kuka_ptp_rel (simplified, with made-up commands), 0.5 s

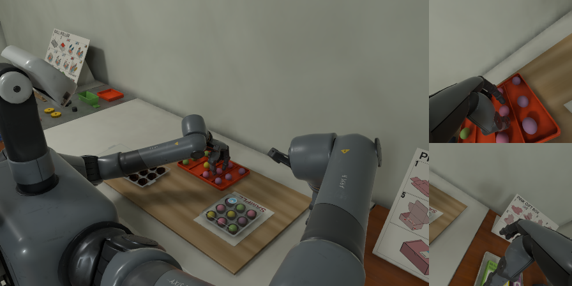R joints 55 118 -42 117 -82 61 -146, 481 -326 242, -1 0 -100, 99 -13 -1, 96, tips 17 -13 122, 29 106 123, 6 107 125, -18 107 121. L joints 37 36 -33 96 23 -82 49, 669 194 35, -1 0 -100, -99 -15 1, 15, tips 17 -25 124, 25 -68 125, 6 -44 75, -13 -40 66. Torso joints 537. Camera -87 -590 750, 60 63 -49, 72 -69 -1

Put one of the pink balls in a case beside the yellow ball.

L: GRIP(5.9)
L: SET_thumb({thumb_x -0.1, thumb_y -3.3, thumb_z -0.8})
L: SET_index({index_x -0.3, index_y 5.1, index_z 0.1})
